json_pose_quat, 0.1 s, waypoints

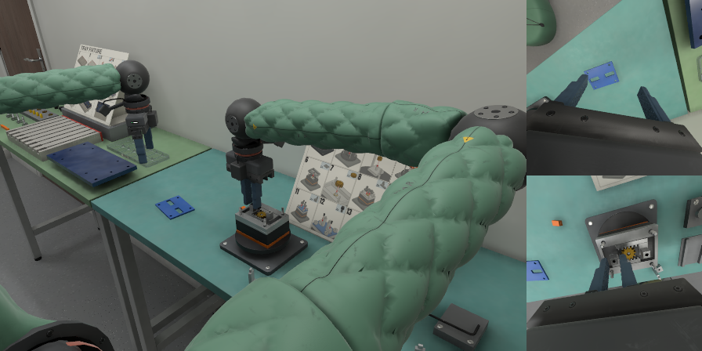R 742 67 972, 0 -1 -100, -26 -96 0, 20. L 788 432 1021, 0 0 -100, 85 52 0, 89. Camera 6 -388 1487, 77 44 -46, 47 -88 -5
{"right": {"position": [0.742, 0.067, 0.972], "rotation": [0.003, 0.991, -0.133, 0.002], "gripper": 0.020}, "left": {"position": [0.788, 0.432, 1.021], "rotation": [0.002, -0.487, -0.873, 0.001], "gripper": 0.089}}

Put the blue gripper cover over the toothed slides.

{"right": {"position": [0.738, 0.053, 1.002], "rotation": [0.003, 0.992, -0.129, -0.002]}, "left": {"position": [0.785, 0.396, 0.971], "rotation": [0.002, -0.702, -0.712, 0.001], "gripper": 0.098}}
